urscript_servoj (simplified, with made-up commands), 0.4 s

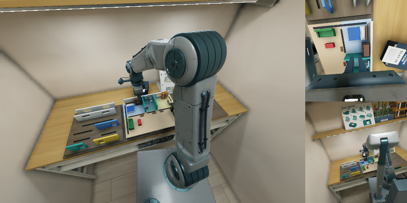R joints -14 17 14 108 -5 55 -71, 469 194 147, 0 0 -100, 98 18 0, 14. Torso joints 496. Base. Camera 1 144 644, 65 -6 -76, -9 -100 0
servoj([-0.2389, 0.2961, 0.2401, 1.8913, -0.0826, 0.9652, -1.2323])
rq_move(223)
set_torso([0.496])
set_base([0.000, 0.000, 0.0000])

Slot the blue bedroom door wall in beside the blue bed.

servoj([-0.4564, 0.3337, 0.3093, 1.8977, -0.1176, 0.9298, -0.9291])
set_base([0.000, 0.000, -0.0001])
